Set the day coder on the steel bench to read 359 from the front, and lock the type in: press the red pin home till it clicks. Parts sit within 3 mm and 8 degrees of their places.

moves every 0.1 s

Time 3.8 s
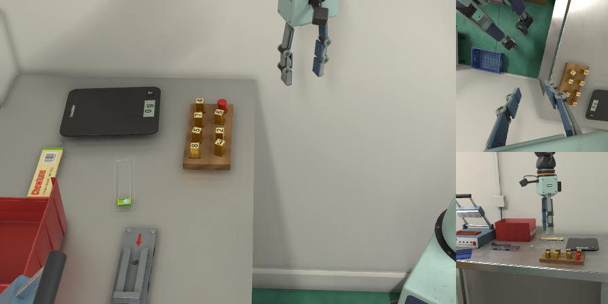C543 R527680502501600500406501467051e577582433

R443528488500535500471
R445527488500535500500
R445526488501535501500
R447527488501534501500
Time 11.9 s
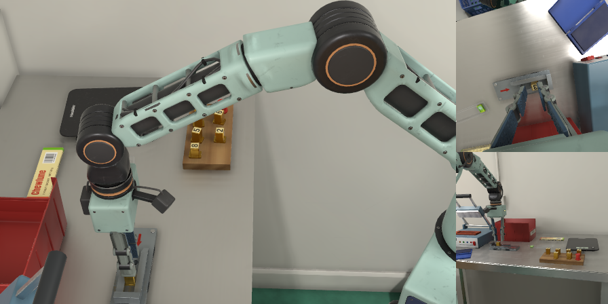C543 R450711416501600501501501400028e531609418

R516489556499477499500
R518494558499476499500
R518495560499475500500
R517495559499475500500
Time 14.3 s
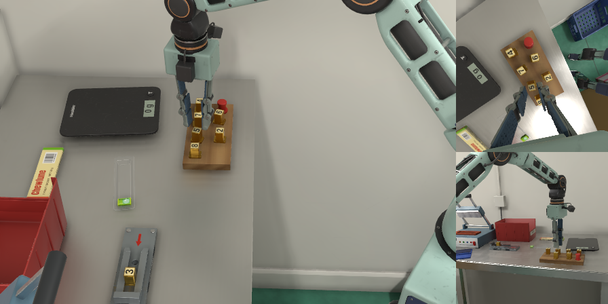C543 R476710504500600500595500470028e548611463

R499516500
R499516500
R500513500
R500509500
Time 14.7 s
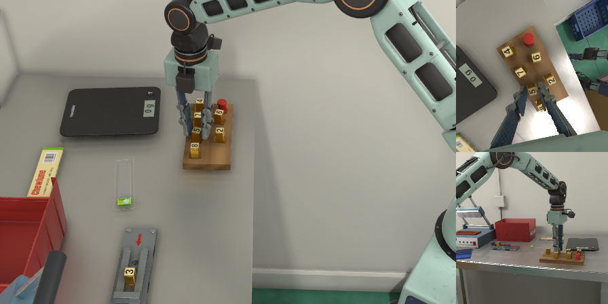C543 R476716504500600500595499470028e547613464

hold
R500501500
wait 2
R500500500500501500481
hold
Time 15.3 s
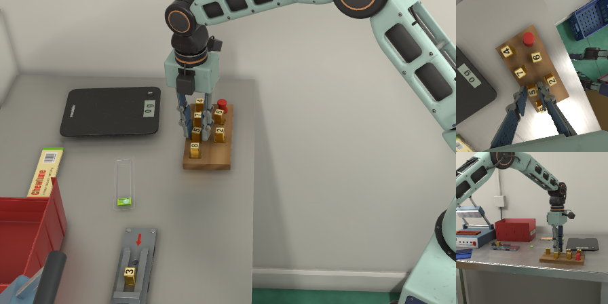C543 R476717504500600500595500469027e546613464

hold
hold
hold
hold
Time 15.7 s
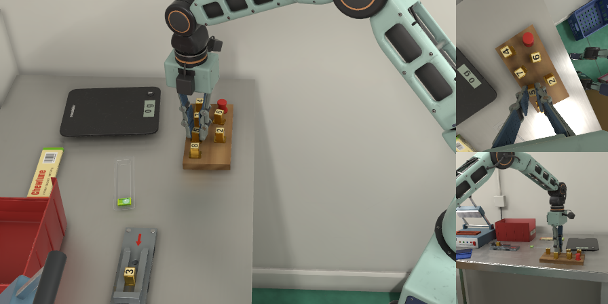C543 R476717504500600500595500469017e546613464

R500497500
R500494500
R499485499
R498473496500499500500
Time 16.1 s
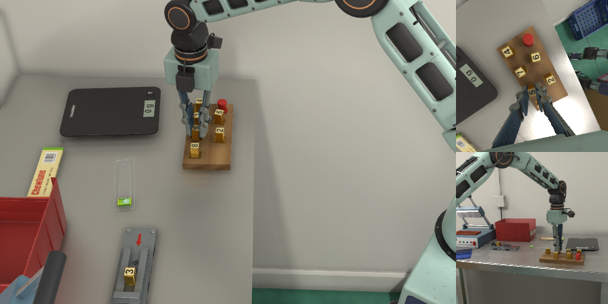C543 R476714504500600500595500469017e547612464

R493472481500498500500
R486485459500496500500
R480497444500494500500
R478502440500493500500
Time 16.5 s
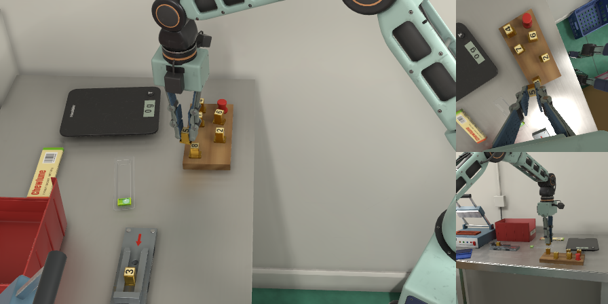C543 R470707488500600500597500475017e546607456

R478503439500494500500
R478503438500494500500
R478502440499494500500
R478503441499494500500
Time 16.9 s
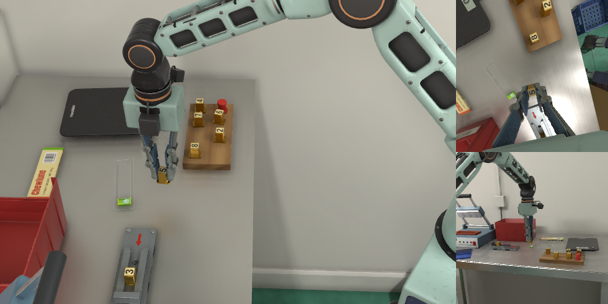C543 R460708461500600500599500484017e540607446

R479504441500493500500
R480505443500494501500
R484510456499496501500
R491517477499497501500
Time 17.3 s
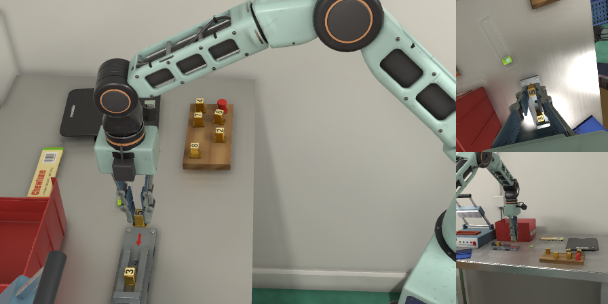C543 R451711437500600500600500492017e533610437

R497517492
R500509498
R500502500500500500500
hold
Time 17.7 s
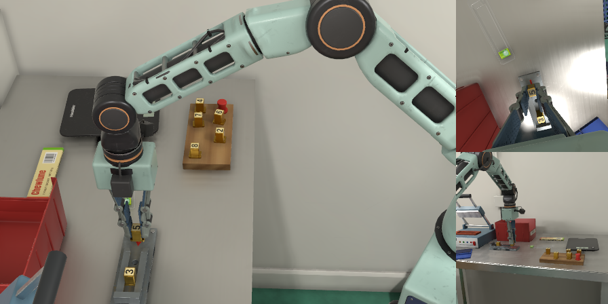C543 R450715435499600499600501494017e531612437

hold
hold
R500506500501500499500
R500511499501499498500
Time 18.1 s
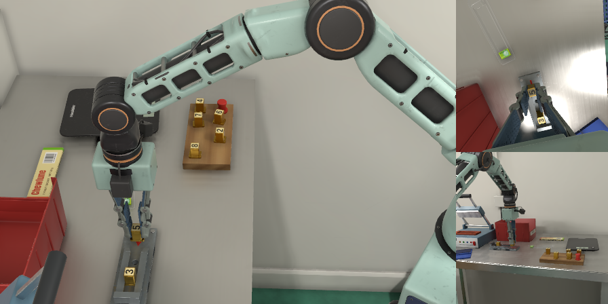C543 R450716435500600500600500494017e531613437

R499509495
R500503491
R500501483
R499501476
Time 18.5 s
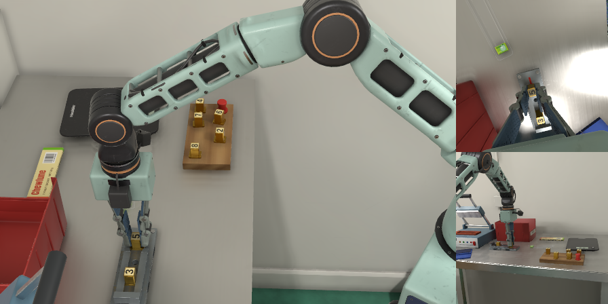C543 R449719431501600500600499495017e529614435

R499501472
R499501471
R499501473
R499501474
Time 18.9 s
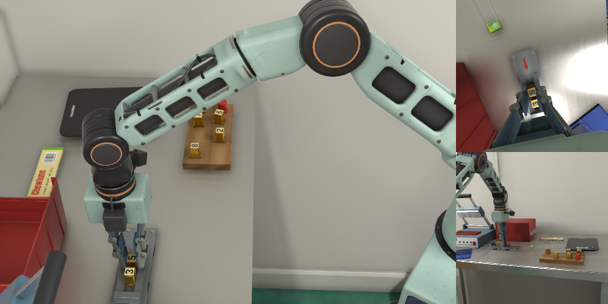C543 R449718418501600500600499495017e528614429

R499501480
R499501487
R500501493
R500501496
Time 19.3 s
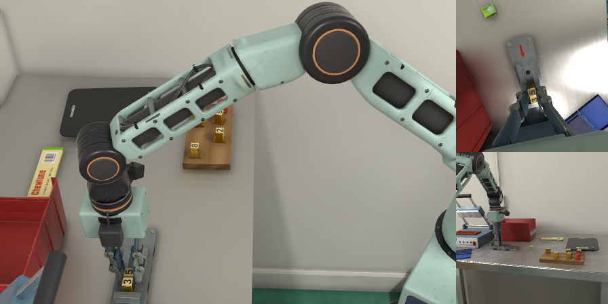C543 R448718412501600500600499495017e527614426

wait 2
R500501500
hold
R500501500500500500511
hold
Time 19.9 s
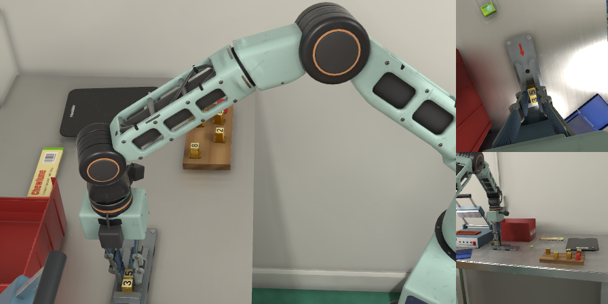C543 R448719412501600500600499495017e527614426

hold
hold
R500499501
R500488502
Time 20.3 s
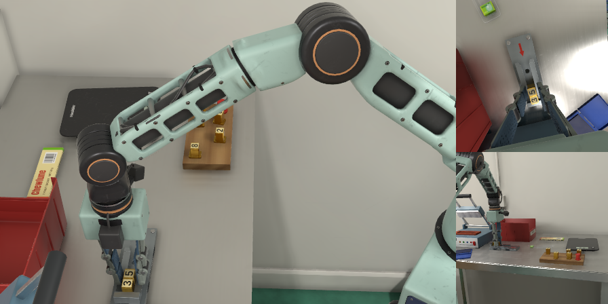C543 R449719412501600500600499495028e527614426

R502476506500501500500
R509476524500502500500
R516484544500503500500
R519491556500504500500
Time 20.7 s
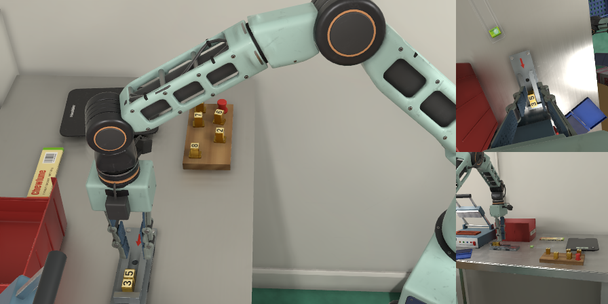C543 R452710422501600500600499492028e533608431

R521494559500504500500
R521495558500504500500
R522495560500504499500
R521495560500504499500
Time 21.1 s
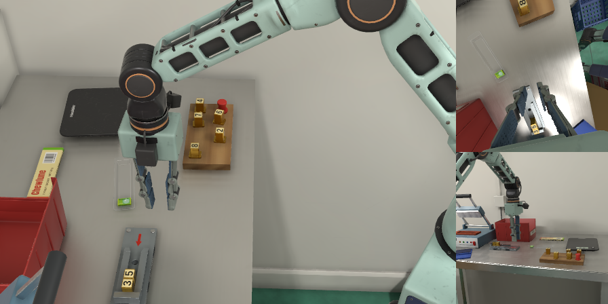C543 R462707448501600500599499486028e542603441

R522496561500504500500
R522495560500504500500
R521495559500504500500
R520496559500504500500
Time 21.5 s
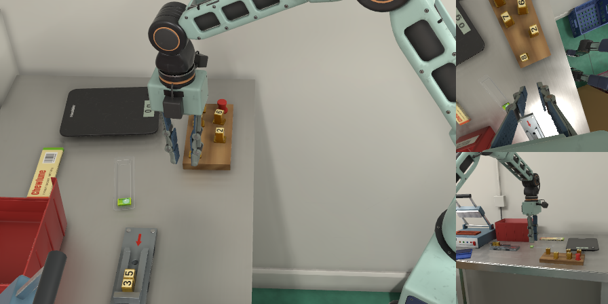C543 R472705475500600500598500480028e549601451

R521496558500504500500
R522496559501504500500
R521496560501504500500
R519498556500504500500
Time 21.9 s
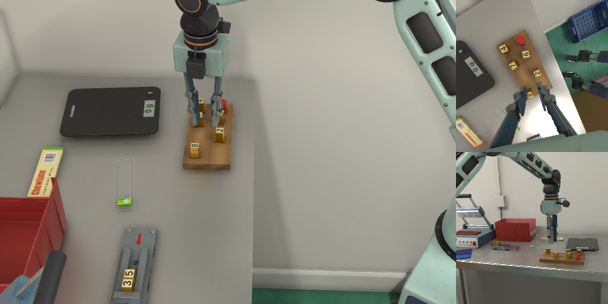C543 R482703501500600500596500474028e554604461

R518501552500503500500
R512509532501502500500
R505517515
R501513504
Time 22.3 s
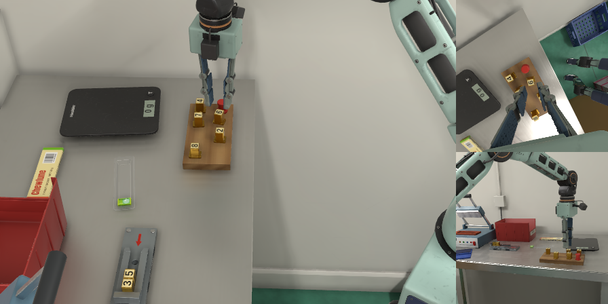C543 R488707517500600500596500470028e555609468

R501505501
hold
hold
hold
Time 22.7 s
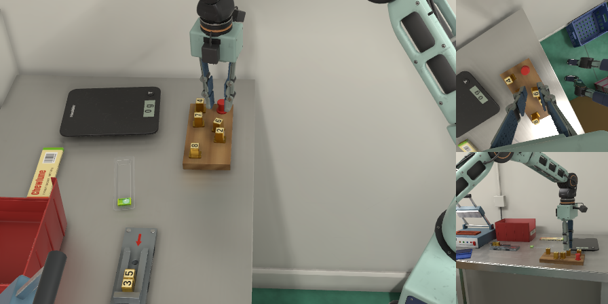C543 R488708517500600500595500470028e555609468

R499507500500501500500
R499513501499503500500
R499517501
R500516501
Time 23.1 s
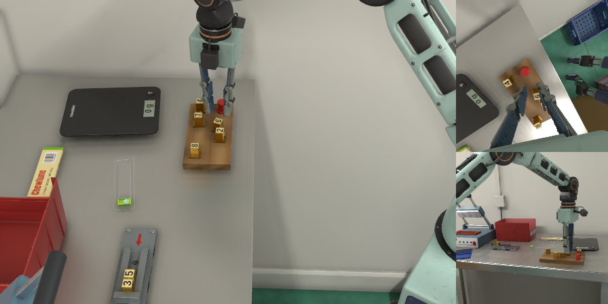C543 R488713517500600499595500468028e554611469

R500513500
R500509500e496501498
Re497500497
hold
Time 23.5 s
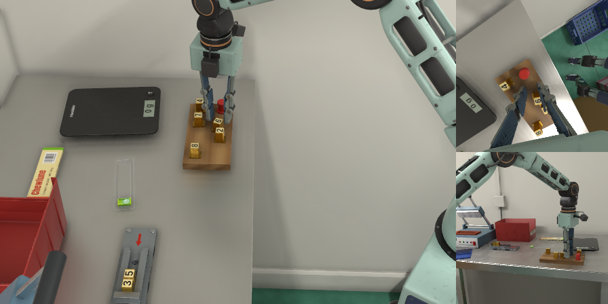C543 R488717517500600499595500468028e552613469

R500500500
hold
R500499500
R500491500
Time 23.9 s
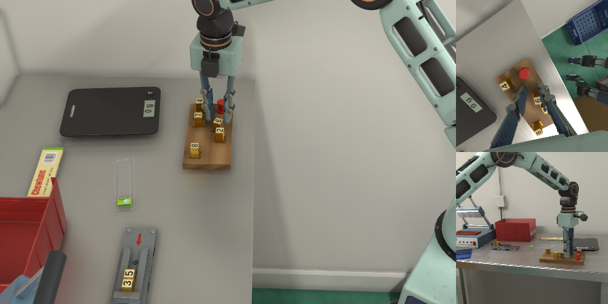C543 R488717517500600499595500468028e552613469

R500483498500501500500
R500484490500503500500
R499491483500505500500
R498502483501506500500
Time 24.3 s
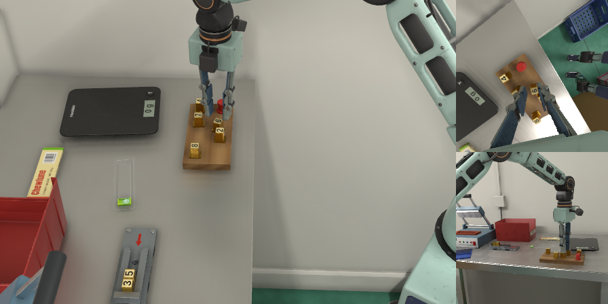C543 R487711512500600500593500463028e554609466

R499511487500505499500
R499514493
R500513498500501500500
R501507500
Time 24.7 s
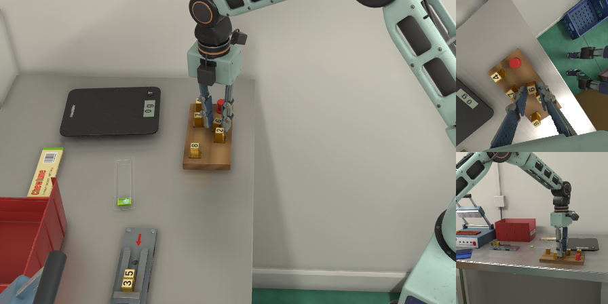C543 R487717510500600500591500459028e552609465

R500502500
R500500500
hold
R500500500500500500481
R500500500
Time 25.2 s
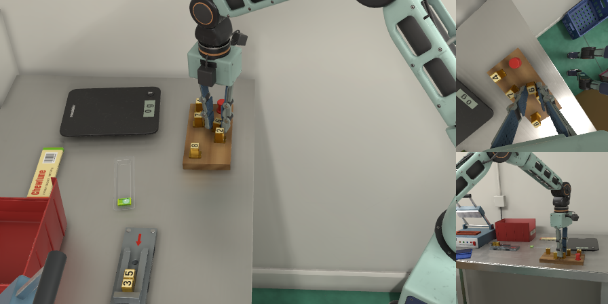C543 R487717510500600500591500459020e552609465

hold
hold
hold
hold
R500499500
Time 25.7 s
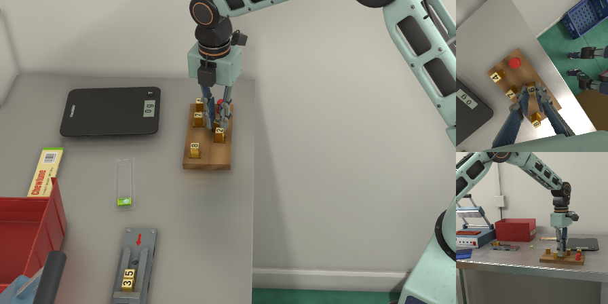C543 R487717510500600500591500459017e552609465

R500496500
R500490500
R499479498500502500500
R497471494500507500500
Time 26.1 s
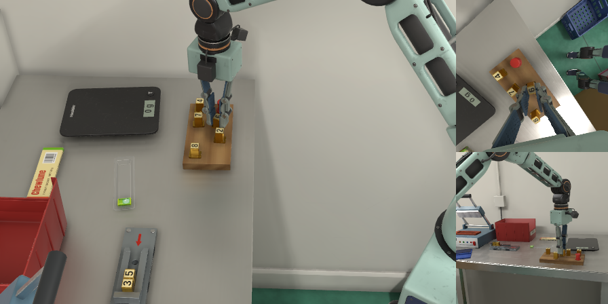C543 R487712510500600500591500458017e553607464

R490478480500521500500
R483490466500536500500
R479498458500543499500
R480500458501544499500
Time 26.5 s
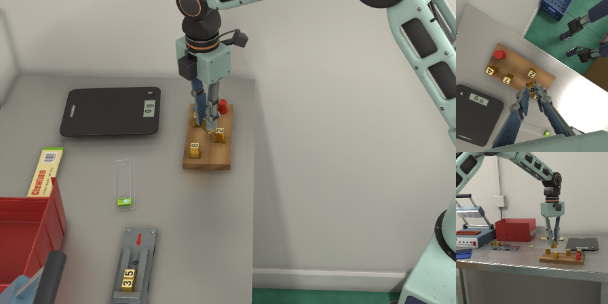C543 R480706496500600500562500421017e550603455

R481502459501544500500
R480502459500544500500
R480501459500544500500
R480501459500544500500
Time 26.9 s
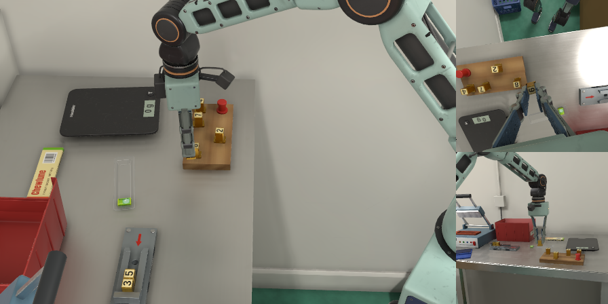C543 R471707478500600500499500400017e544602443

R480501459500545500500
R480502459500545500500
R480502459501544500500
R480501458501545500500
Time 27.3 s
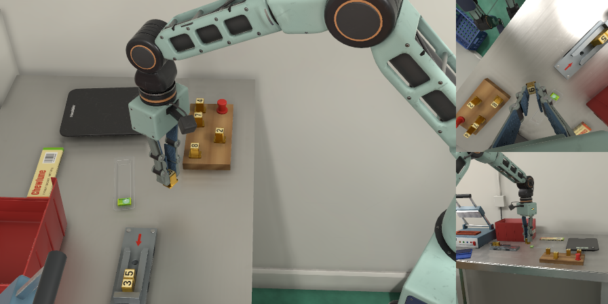C543 R462708460500600500436500423017e538604431

R480501459500544501500
R480502459500545501500
R481503460500543500500
R482506463500539500500
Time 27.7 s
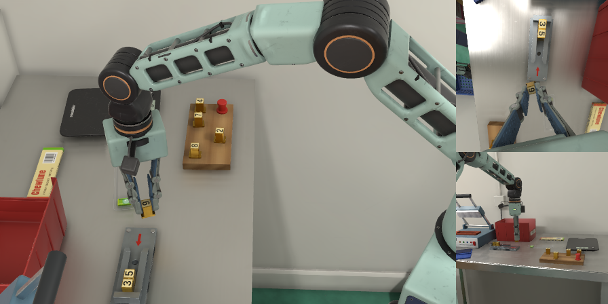C543 R453709441500600499402500480017e532607419

R488513477500525500500
R495518490500512500500
R499514498500504501500
hold
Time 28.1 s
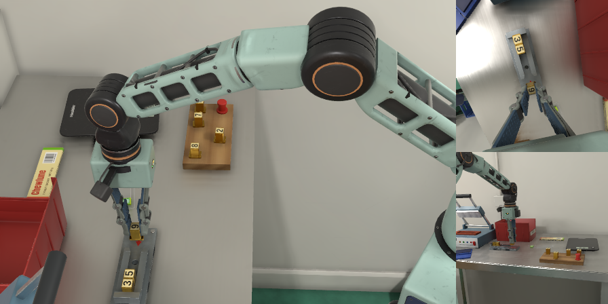C543 R450715435500600500400500505017e528611415

hold
R500500500500500500500
hold
hold
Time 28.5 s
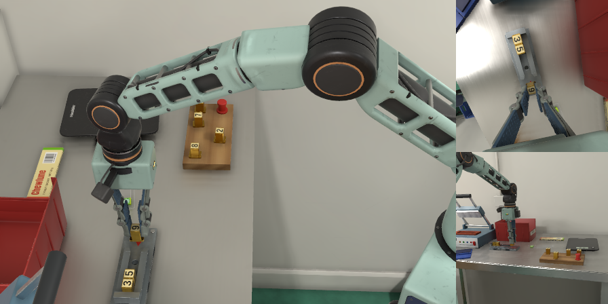C543 R450715435500600500400500505017e529611415

hold
R501506501500501500500
R501513500500501501500
R501511497
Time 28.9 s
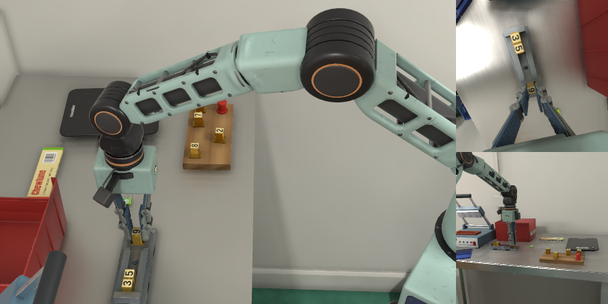C543 R450719435499600500400499506017e528612415

R500504491
R500502481
R499502472
R499502469
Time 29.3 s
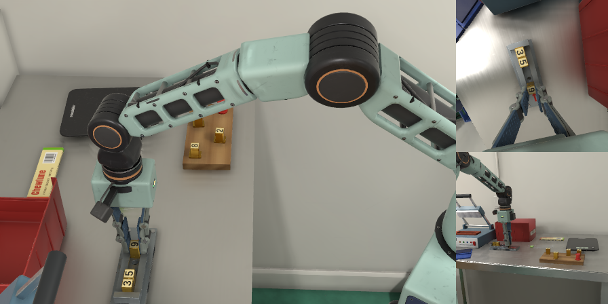C543 R450719426499600500400499506017e529611411

R499502469
R499502477
R500502485
R500502491
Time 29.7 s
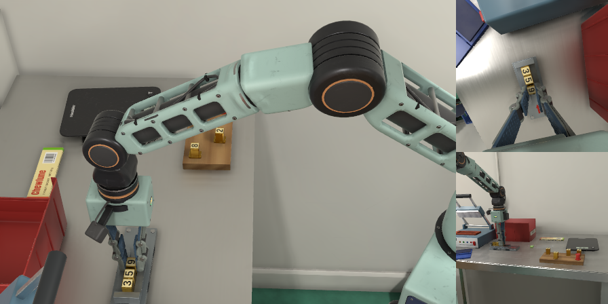C543 R449719418499600500400499506017e529612407

R500502495
hold
hold
R500500500
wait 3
